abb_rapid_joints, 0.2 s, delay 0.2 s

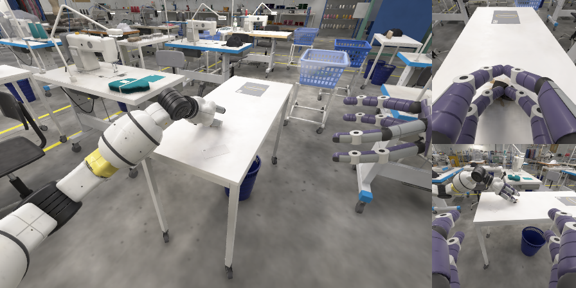R joints 35 55 -5 117 105 -64 63, 695 -318 974, 44 85 -30, 89 -45 4, 202, tips 29 -117 235, 29 116 235, -29 116 235, -29 -116 235. L joints 62 22 -47 90 -147 65 -63, 1028 106 810, 79 -32 -52, -38 -93 -1, 0, tips 29 8 235, 29 -10 236, -29 -11 236, -29 14 235. Torso joints 386. Camera 172 9 1264, 80 8 -59, 10 -99 0
T_ROB_R: MoveAbsJ [35.2,54.6,-4.8,116.8,105.2,-64.3,62.9], vmax, fine, tool0;
T_ROB_R: g_MoveTo 201.7;
T_ROB_R: Set_thumb [29.5,-116.6,234.6];
T_ROB_R: Set_index [29.5,116.4,234.7];
T_ROB_R: Set_middle [-29.5,116.4,234.7];
T_ROB_R: Set_ring [-29.5,-116.4,234.7];
T_ROB_L: MoveAbsJ [62.5,21.7,-47.0,89.7,-147.1,64.5,-63.1], vmax, fine, tool0;
T_ROB_L: g_MoveTo 0.0;
T_ROB_L: Set_thumb [29.5,8.0,235.3];
T_ROB_L: Set_index [29.5,-10.3,236.3];
T_ROB_L: Set_middle [-29.5,-11.4,235.6];
T_ROB_L: Set_ring [-29.5,13.9,235.4];
Set_torso [385.9];

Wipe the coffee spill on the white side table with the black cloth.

T_ROB_R: MoveAbsJ [35.2,54.6,-4.9,116.8,105.1,-64.3,63.0], vmax, fine, tool0;
T_ROB_L: MoveAbsJ [63.9,22.3,-46.6,85.0,-143.6,61.7,-66.9], vmax, fine, tool0;
T_ROB_L: Set_thumb [29.5,-22.5,219.0];
T_ROB_L: Set_index [29.5,35.2,209.6];
T_ROB_L: Set_middle [-29.5,32.1,211.0];
T_ROB_L: Set_ring [-29.5,-30.0,211.8];
